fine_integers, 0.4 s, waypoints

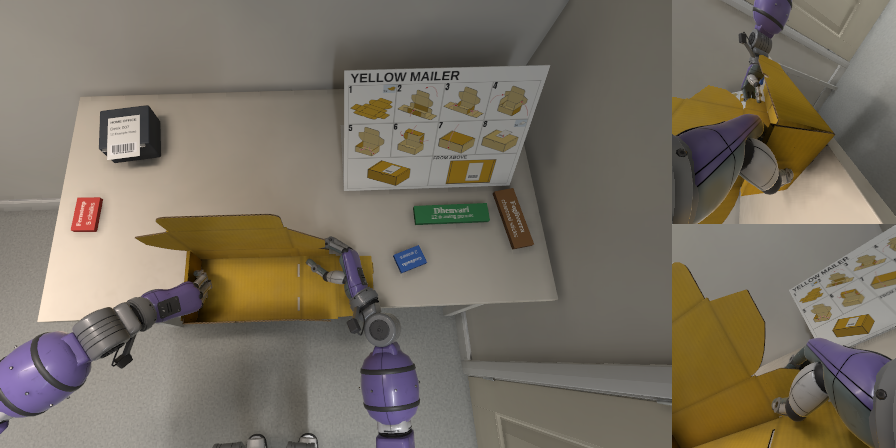R 589 -149 847, 36 87 -34, 92 -27 30, 19, tips 15 30 124, 21 65 125, 4 64 125, -13 63 121. L 522 119 837, 57 8 -82, -12 99 2, 4, tips 15 -39 122, 20 -57 124, 5 -59 124, -13 -59 121. Base. Camera 369 -189 1721, 32 -1 -95, 0 -100 1
58908,-14936,84657,-16384,-15261,-14362,1916,1516,3037,12413,2070,6515,12521,409,6391,12517,-1257,6337,12106,52185,11905,83654,-1515,25276,704,418,1469,-3853,12236,2007,-5689,12368,459,-5854,12367,-1282,-5947,12125,0,0,0

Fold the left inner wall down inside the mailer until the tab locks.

58961,-16773,85478,-17370,-14443,-13150,2199,1505,2835,12408,2069,6585,12518,408,6551,12530,-1281,6516,12167,52201,11907,83508,-1571,25292,690,0,1912,-6297,11095,2004,-4575,11897,459,-5154,11967,-1220,-5435,11929,-6,-6,2
